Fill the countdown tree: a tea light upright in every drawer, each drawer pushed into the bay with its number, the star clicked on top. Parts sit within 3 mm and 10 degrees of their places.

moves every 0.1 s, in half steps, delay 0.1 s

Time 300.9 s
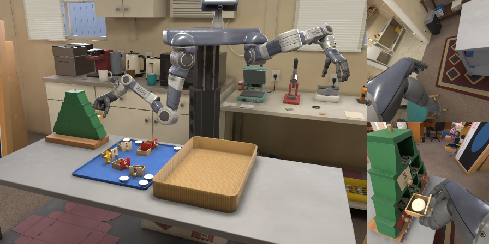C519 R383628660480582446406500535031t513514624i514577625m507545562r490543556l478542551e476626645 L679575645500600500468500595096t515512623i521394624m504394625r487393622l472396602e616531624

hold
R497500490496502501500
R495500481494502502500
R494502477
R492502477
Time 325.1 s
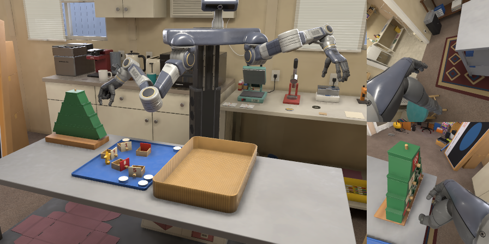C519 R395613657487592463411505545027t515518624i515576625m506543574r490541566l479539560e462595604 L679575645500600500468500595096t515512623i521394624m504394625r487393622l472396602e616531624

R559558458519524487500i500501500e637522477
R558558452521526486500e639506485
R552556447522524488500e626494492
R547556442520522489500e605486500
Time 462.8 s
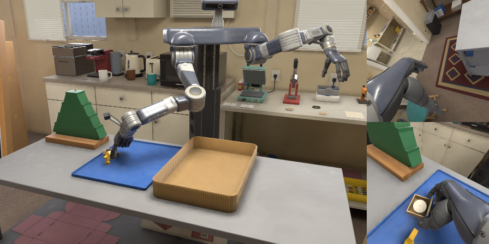C519 R416650591451587502504500600039t515509624i515584626m506543574r490540566l479539559e509591595 L679575645500600500468500595096t515512623i521394624m504394625r487393622l472396602e616530624

R506512498501500510500
hold
R501502498
R501502498500500500500
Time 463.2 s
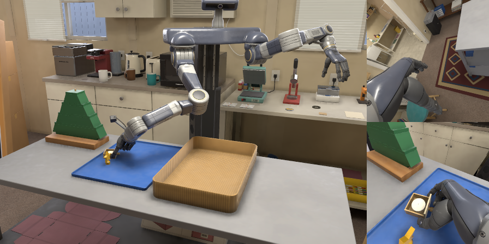C519 R417652591444583502504500600039t515509624i515584626m506543574r490540566l479539559e511595598 L679575645500600500468500595096t515512623i521394624m504394625r487393622l472396602e616530624

hold
Rt500508500i500492500
Rt500512500i500489500
Rt500511500i500488500
Rt500504499i500495499
Rt501517497i502482496m500500498r500501498l500500498
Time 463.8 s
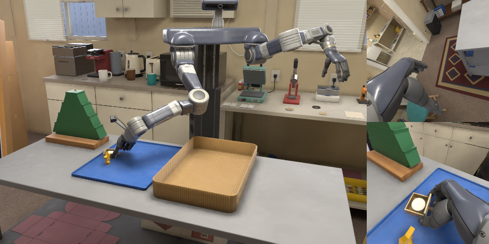C519 R417652591444583502504500600032t515514625i515579626m506543574r490540566l479539559e511595598 L679575645500600500468500595096t515512623i521394624m504394625r487393622l472396602e616530624

Rt503530493i504470492m500500497r500500497
Rt503534491i504467490m500500497l501500497
Rt503536490i504466490m500500497r500500497
Rm500500497r500500497l501501498
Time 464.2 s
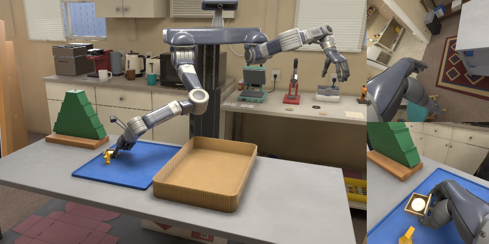C519 R417652591444583502504500600030t515515624i514577625m506543571r490540563l479539556e511595598 L679575645500600500468500595096t515512623i521394624m504394625r487393622l472396602e616530624

Rm500500497r500500497l500500498
R499492498m500500497r500500497l500500498
R501478498
R502460499501500502500i505465490m500500497r500501497l500501498e514482492
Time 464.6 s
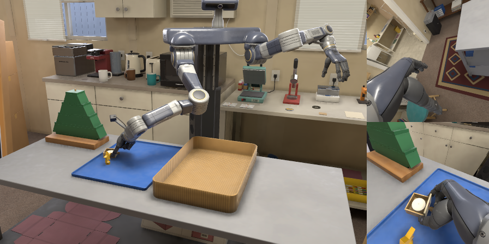C519 R417650591444583502504500600030t515515624i514578625m506544567r490540560l479540554e511594597 L679575645500600500468500595096t515512623i521394624m504394625r487393622l472396602e616530624

R501444504e520476491
R496436524501494502500e529482499
R491438552499486502500t502535490m500501498r499501499l500501499e540492510
R488442573498480501500e544498518
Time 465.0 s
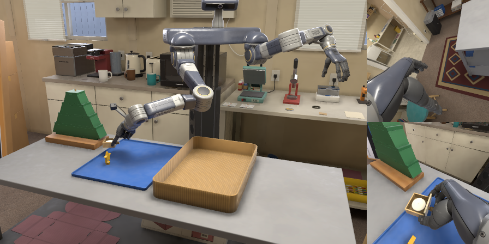C519 R416638595443582500500500600030t515516624i513578625m506544565r491541557l479541552e516590596 L679575645500600500468500595096t515512623i521394624m504394625r487393622l472396602e616530624

R487448584500476500500e539500517
R486452588502474501500m500501499r500501499l500501499e530498513
R484454589502474501500e518494506
R484456589500474500500
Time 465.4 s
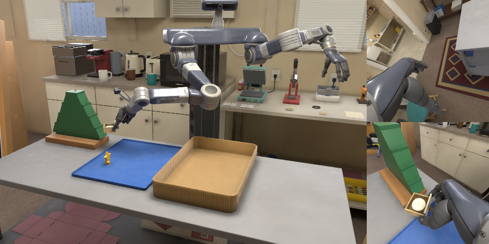C519 R413626614444582488481501598031t515516624i513578625m506545563r490542556l478542551e524590599 L679575645500600500468500595096t515512623i521394624m504394625r487393622l472396602e616530624

R484456589500474500500
R480460592502472499500
R475468593502470499500
R470478590502468501500e408546495
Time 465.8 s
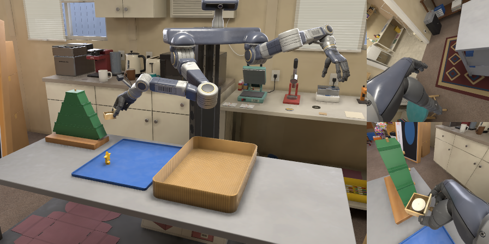C519 R409617634449583477461502592031t515516624i513578625m506545563r490542556l478542551e522587597 L679575645500600500468500595096t515512623i521394624m504394625r487393622l472396602e616530624

R464490584501466502500e386578521
R456504571501462502500t501534490r500501500e373586543
R454518562501460502500
R451536552501462502500
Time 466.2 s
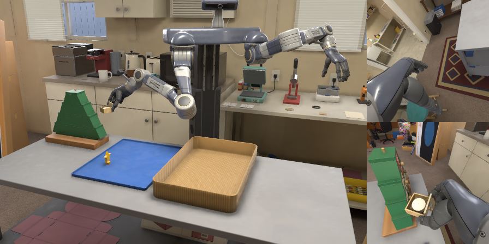C519 R399616654457582463435501576031t514516624i513578625m506545563r490543556l478542551e491606604 L679575645500600500468500595096t515512623i521394624m504394625r487393622l472396602e616530624

R447552543500464500500
R446562532500464500500
R449566526500466500500
R452564521500470500500
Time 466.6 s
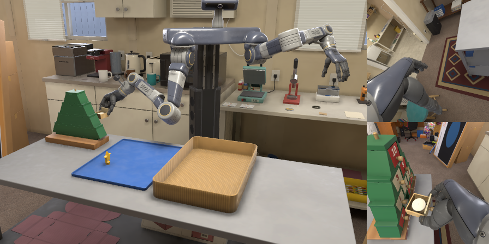C519 R389627662467583454419500559031t513516624i513578625m506545563r490543556l478542551e479614617 L679575645500600500468500595096t515512623i521394624m504394625r487393622l472396602e616530624

R455560518498474501500e447506543
R458552513499476502500
R462544504501480502500
R468532490500486500500
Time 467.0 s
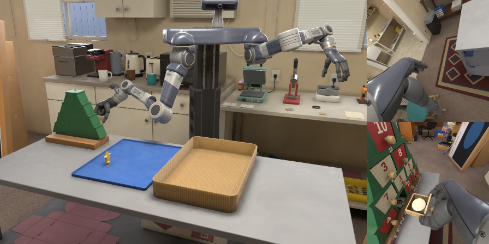C519 R380639666477582448409500542031t513516624i513578625m506545563r490543556l478542551e468617627 L679575645500600500468500595096t515512623i521394624m504394625r487393622l472396602e616530624

R477516477500492500500
R487506474
hold
hold
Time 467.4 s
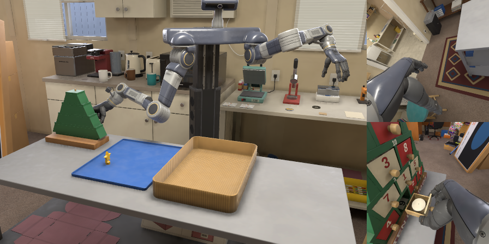C519 R375642663480582447407500537031t513516624i513578625m506545563r490543556l478542551e465616629 L679575645500600500468500595096t515512623i521394624m504394625r487393622l472396602e616530624

hold
R499502490496500501500
R497502482492500502500
R496502478
R494502479
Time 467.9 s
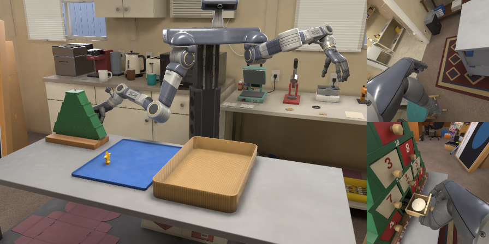C519 R375642661479580444407501537031t513516624i513578625m506545563r490543556l478542551e466616628 L679575645500600500468500595096t515512623i521394624m504394625r487393622l472396602e616530624

R493502475
R491500471
R491502471
R493502473
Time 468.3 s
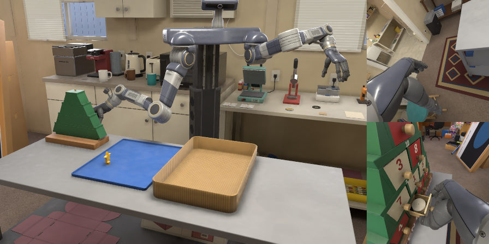C519 R373642655479580444407501537031t513516624i513578625m506545563r490543556l478542551e467616626 L679575645500600500468500595096t515512623i521394624m504394625r487393622l472396602e616530624

R494502477
R495502481
R497500488
R500500494502500499500
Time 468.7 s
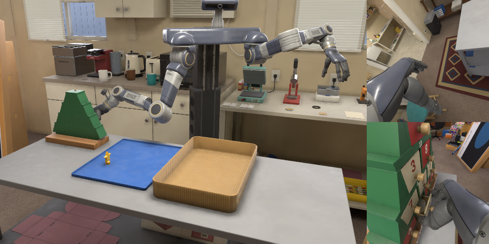C519 R371643651479580444407501537031t513516624i513578625m506545563r490543556l478542551e468615624 L679575645500600500468500595096t515512623i521394624m504394625r487393622l472396602e616530624

hold
hold
Rt502526494i505473494
Rt501509499i502490499
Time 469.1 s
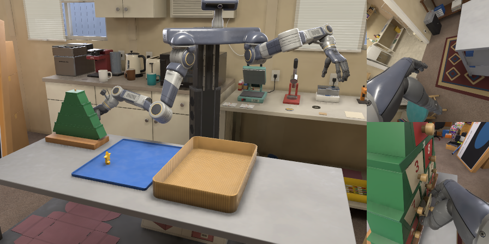C519 R371643650479581445407501537031t513516624i513578625m506545563r490543556l478542551e468615624 L679575645500600500468500595096t515512623i521394624m504394625r487393622l472396602e616530624

Rt500499500i500501500
Rt500498500i499502500
Rt500497500i499503500
Rt500497500i499504500
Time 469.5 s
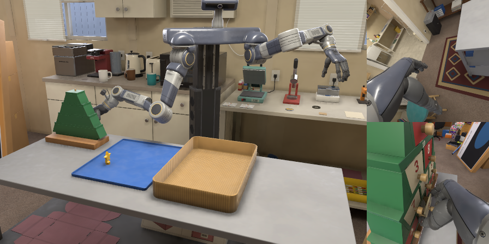C519 R371643650479581445407501537035t513513624i514581625m506545563r490543556l478542551e468615624 L679575645500600500468500595096t515512623i521394624m504394625r487393622l472396602e616530624

Rt501497500i500503500m500499505r500499502l501498502
Rt501499500i501500500m500498507r500498506l500499503
R502500501m500498507r500499504l500499504
R511492518t501501500m500500506r500499503l500499503
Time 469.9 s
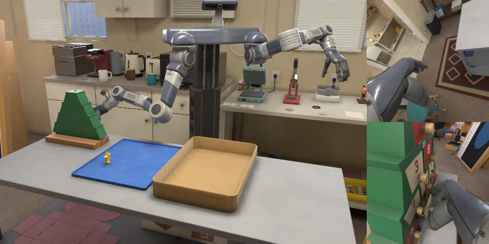C519 R371643650479581445407501537038t514510624i514583625m506544568r490541560l478541553e468615624 L679575645500600500468500595096t515512623i521394624m504394625r487393622l472396602e616530624

R521486532500496500500i501499500m500500505r500500502l501497504
R534488520501486502500l501498503
R542494502501476502500r500500502l501500504e502508516
R534500489500478500500r500500502l500500502
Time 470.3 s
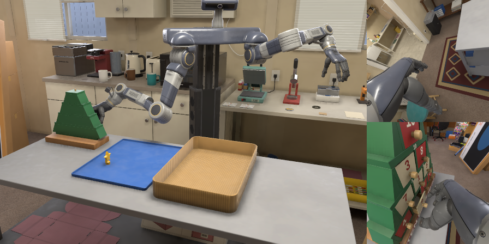C519 R377640655483581444405500530036t515511624i515582625m506543574r490541563l479538557e468617627 L679575645500600500468500595096t515512623i521394624m504394625r487393622l472396602e616530624

R521500484500486500500r500500502
R508500481r500500502l500500501
R500502484500498500500
R495502483
